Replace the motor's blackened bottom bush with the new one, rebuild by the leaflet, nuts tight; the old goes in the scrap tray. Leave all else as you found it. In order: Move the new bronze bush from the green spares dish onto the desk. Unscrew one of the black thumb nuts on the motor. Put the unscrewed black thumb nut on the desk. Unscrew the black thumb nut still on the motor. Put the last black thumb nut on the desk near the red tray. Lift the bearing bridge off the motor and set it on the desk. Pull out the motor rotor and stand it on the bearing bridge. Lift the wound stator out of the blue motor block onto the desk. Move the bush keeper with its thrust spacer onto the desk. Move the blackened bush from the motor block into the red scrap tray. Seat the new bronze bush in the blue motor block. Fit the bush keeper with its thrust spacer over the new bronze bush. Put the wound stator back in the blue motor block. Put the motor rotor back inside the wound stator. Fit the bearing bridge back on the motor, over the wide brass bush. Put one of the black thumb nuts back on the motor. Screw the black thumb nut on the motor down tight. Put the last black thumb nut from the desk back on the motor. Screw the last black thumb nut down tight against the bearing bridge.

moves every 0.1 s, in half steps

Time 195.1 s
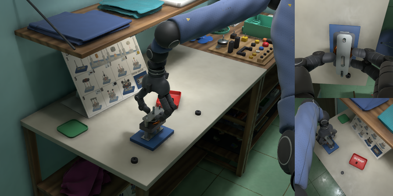C531 R512697560500600501581501441035t500470657i515527660m485527659e617582581

R501496498t500500501m500501501
Rm500501501
hold
hold
R502480497
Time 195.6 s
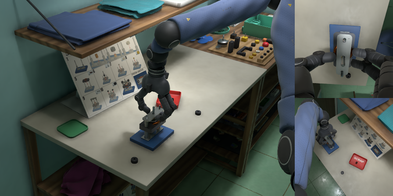C531 R511697560500600501581501441036t500470658i515528660m485528660e617582581

R503464500
R515458509t500503499i500498499m500498499
R530464523t500502500i500498500m500498500
R550480544t500503499m500497499
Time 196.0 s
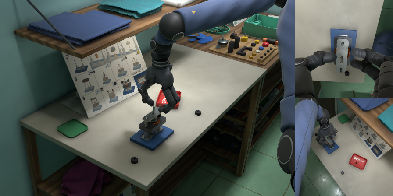C531 R516689564499600501581501441032t500472658i515527659m485527660e622579579

R564498558t500506498i500496499m500495498
R575510563t500499500i500500501m500500501
R576516565t500501500i500498500m500498500
R575522566t500497502i500501501m500502501
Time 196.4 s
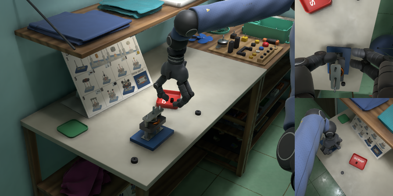C531 R531692578499600500581501441028t500474657i515525660m485524659e639583580

R575526566e559512496
R575530566t500499501
R575532566501500498500
R574536565
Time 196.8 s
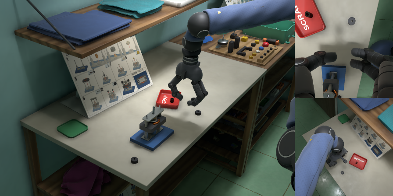C531 R547700592499600499581500442031t500473659i515526660m485526660e653587579

R570538563
R565540556
R554540547
R537536531
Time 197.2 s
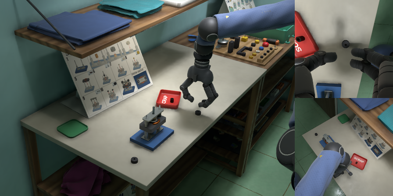C531 R560709604499600499581500442031t500473659i515526660m485526660e662589578

R521528516
R509514505
hold
hold
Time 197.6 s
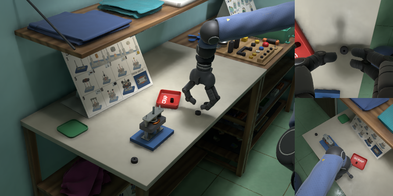C531 R562712605500600500581500441031t500473659i515526660m485526660e664591578

hold
R498508499
R498520499
R500532500
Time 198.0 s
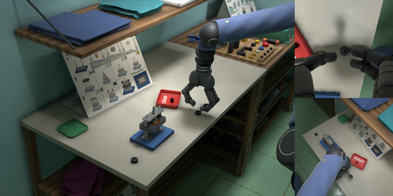C531 R562715605500600500581500441031t500473659i515526660m485526660e663592579

R501536498
R501532498501500498500
R501522498
R501510496
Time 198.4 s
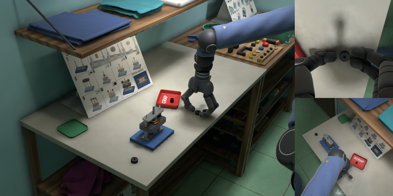C531 R562722605501600500581500441031t500473659i515526660m485526660e661594582

hold
hold
Rt500505500i500496500m500496500
Rt500506500i500495500
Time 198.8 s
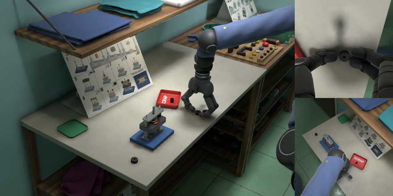C531 R562722605501600501581500442027t500475659i515524660m485524660e661595582

Ri500495500m500496500
Rt500503500i500495500m500496500
Rt500502500i500495500m500496500
Rt500502500m500496500
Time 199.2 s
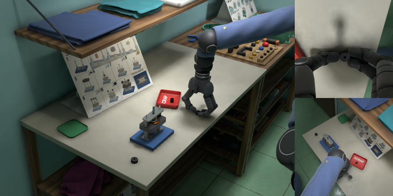C531 R562722605501600501581500441018t500479659i515518660m485519660e661595582

Rt500499499i500500499m500501500
Rt500501498i500498498m500499499
Rt500504497i500496498m500497498
Rt500506497i500495498m500495498
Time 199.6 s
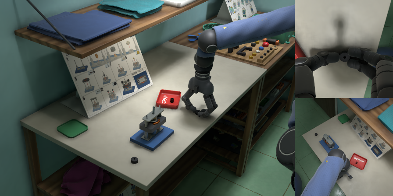C531 R562722605501600501581500441016t500479657i515518659m485518659e661595582

hold
Rt500506498i500494498m500495499
Rt500504499i500495498m500496499
Rt500503499m500497499
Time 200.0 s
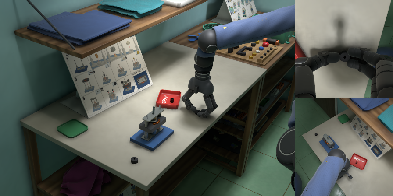C531 R562722605501600501581500441015t500480657i515518660m485518659e661595582

Rt500503499i500496498
R501496498
R501482498
R500464497
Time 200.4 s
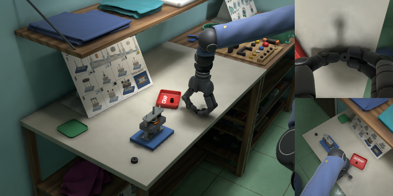C531 R562720605501600501581500441015t500480658i515518660m485518659e661594582

R492442491500498500500
R482426484500494500500
R470420474500488500500i500495498
R457422461498482499500t500504499m500496498
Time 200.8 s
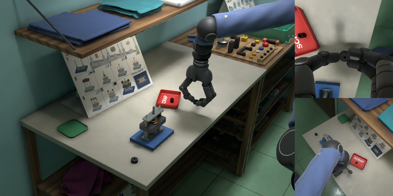C531 R557705601500600501585500447015t500480658i515518660m485518659e661588578

R446428453498478499500t500505498i500494497
R438436449500476500500m500495497
R436444445499476502500t500506498i500493497m500494497
R433450443497474500500
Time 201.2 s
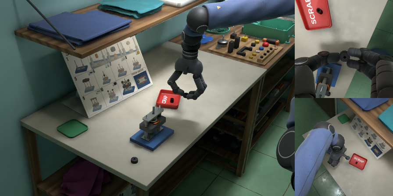C531 R543692590500600501593500463015t500480658i515517660m485518659e652581576

R430456440497472500500
R428462439499472502500
R428470436499472502500
R430478437499472502500
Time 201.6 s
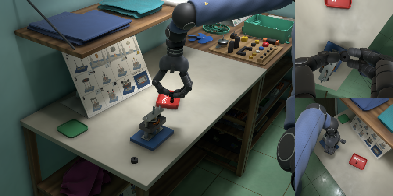C531 R527685577501600501599499483015t500480658i515517660m485518659e637576574

R436492445499476502500
R447506454499480502500
R468518470499486502500
R488524486
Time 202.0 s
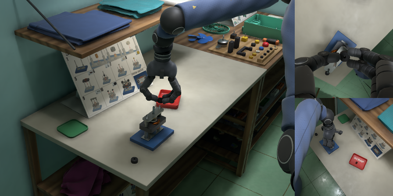C531 R517687569501600501600499496015t500480658i515517660m485518659e625574574

R499516494t500504499i500494497m500495498
R502504497499500502500t500503499m500496498
hold
hold
Rt500504499i500495497
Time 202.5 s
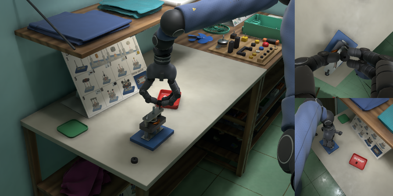C531 R517689569500600500600500496015t500480658i515517660m485518659e625576576

R500502500
R500504500
R501504498
hold
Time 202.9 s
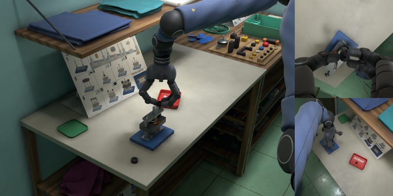C531 R517690569500600500600500496015t500480658i515517660m485518659e624577576

R502498497
hold
R500498497
hold
R501502498
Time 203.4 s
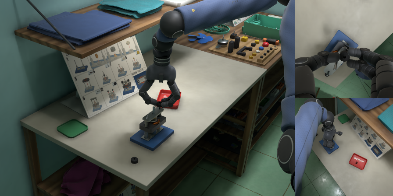C531 R517690569500600500600500496015t500480658i515518660m485518659e624577576

R503506500
R503510500i500494497
R501512498
R501508498
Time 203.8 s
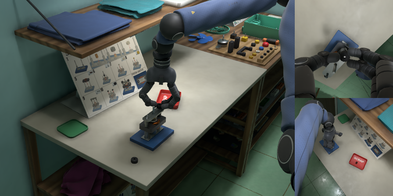C531 R517693569500600500600500496015t500480658i515518660m485518659e624578577

R501506498m500495498
Rt500505498i500493497
Rt500506498m500494497
hold
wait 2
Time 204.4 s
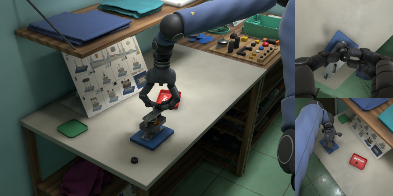C531 R517693569500600500600500496015t500480659i515518660m485518659e624578578

R503500500499506502500
R503500500499538502500
R503500500500576500500
R503498500500594500500
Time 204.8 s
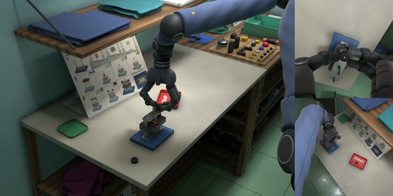C531 R517693569500600500592500460015t500480659i515517660m485518659e624580580

R501498498499596502500e501526518
R503500500499596502500
R503498500500596500500
R503498500498580499500
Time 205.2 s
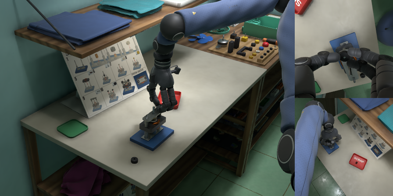C531 R517693569500600500544500410015t500480659i515518660m485518659e625585583

R501500498498542499500
R501498498500512500500t500505498i500494497
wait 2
Rt500503499i500497499m500497499
Rt500501500i500499500m500499500
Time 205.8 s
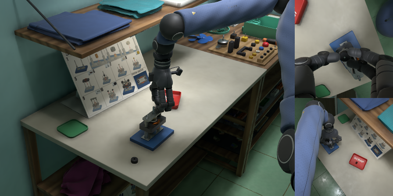C531 R517693569500600500534500406016t500479659i515518660m485518660e624586584

Rt500499500i500501500m500501500
Rt500497500i500503500m500503500
Ri500502500
hold
R502494497t500494500i500507500m500506500e501498498
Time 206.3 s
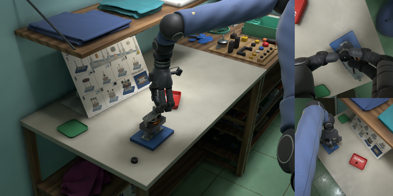C531 R517693569500600500534500406021t500477659i515520660m485521660e624586584

R503490492t500487501i500515501m500515502e503484490
R506484489t500485508i500522514m500522515e504476482
R506482489t500481517i500516515m500517516e506474479
R506484489t500487515e505478481
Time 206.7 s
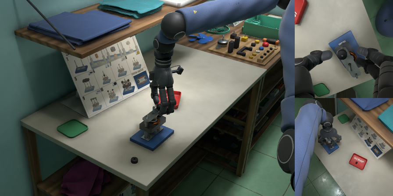C531 R518691568500600500534500406063t500457672i515542674m485543674e625581580

R504484488i500506506m500505505
R505486491t500499502m500503503
R505492491i500503502
R506496489t500499500
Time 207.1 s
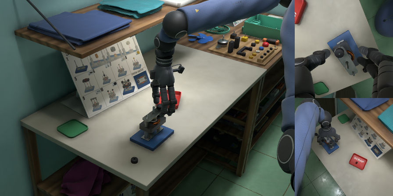C531 R518689566500600500534500406071t500453676i515547678m485547678e626579578

R506498489t500499500
R506496489
R504496488
R503496490
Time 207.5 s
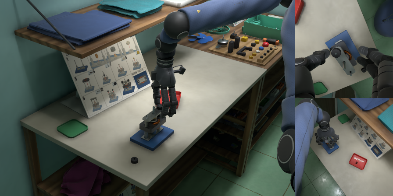C531 R519689564500600500534500406072t500452677i515547678m485546678e627579578

hold
hold
hold
R516498495
R530498491
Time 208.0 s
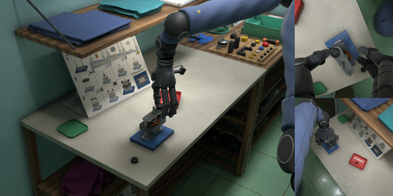C531 R520689563500600500534500406072t500452677i515547678m485546678e628579578

R534496486
R529496482
R521498476t500504500
R512498471t500505500
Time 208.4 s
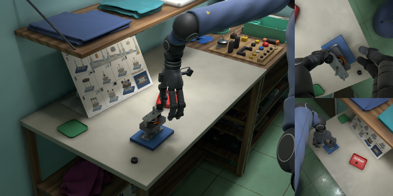C531 R526689560500600500534500406076t500448677i515547678m485546678e633580578

R502496468t500506500
R491496470500498500500
R480498474t500506499
R473498479
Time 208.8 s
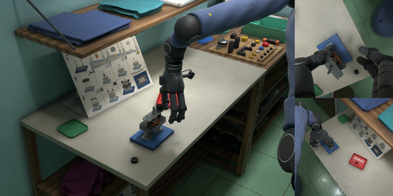C531 R526689555500600501533501406067t500457676i515547678m485546678e631579578

R470498487t500498500
R472498493t500495501
R475498503t500494501
R477498510t500492501
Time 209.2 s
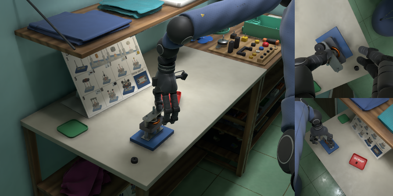C531 R519689553500600500534500406065t500459676i515547678m485546678e625578577

R481498518t500491501
R488498526t500489501
R502498530t500488501
R512498530t500490501
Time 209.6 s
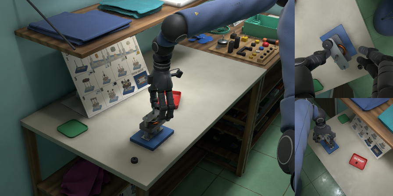C531 R516689558500600500536500407072t500452677i515547678m485546678e623578578

R523498523t500494500
R525496514
R525494507t500501500
R526496502t500503500
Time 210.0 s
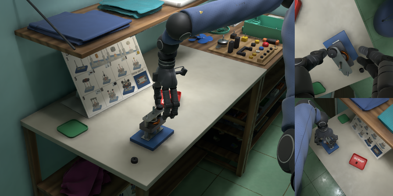C531 R521689562500600500535500406079t500445677i515547678m485546678e628579578

R526498495t500505500
R526498490t500505500
R520496480t500506500e514498498
R514496473t500507500
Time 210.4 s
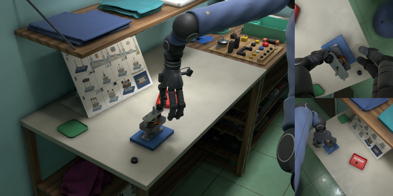C531 R526689560500600500534500406077t500447677i515547678m485546678e633580578

R502496468t500507499
R492498468t500508499
R481496472t500507499
R473496479
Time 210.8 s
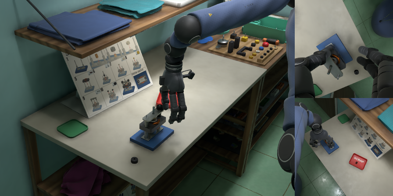C531 R526689555500600501533501406067t500457676i515547678m485546678e631578577

R470498487
R474500495t500497501
R475498503t500495501
R475496509t500493501
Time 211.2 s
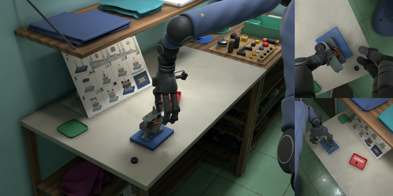C531 R519689553500600500534500406064t500460676i515547678m485546678e624578577

R481496518t500491501
R489498527t500489501
R502498530t500489501
R513498528t500489501
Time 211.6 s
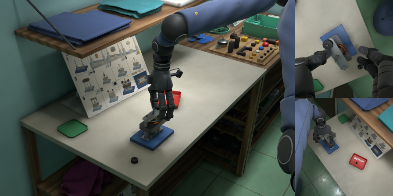C531 R516689558500600500536500407070t500454676i515547678m485546678e623578577

R521498529t500491501
R520498523
R513496513t500501500
Rt500505499
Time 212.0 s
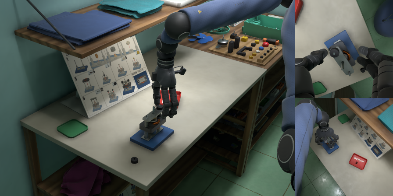C531 R520689563500600500535500406078t500446677i515547678m485546678e627579578

Rt500506499
hold
R504498498
R515496497
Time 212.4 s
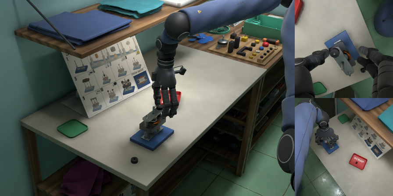C531 R520689563500600500535500406073t500451676i515547678m485546678e627579578

R525496494
R529496489t500502500
R528498484
R521498476t500504500
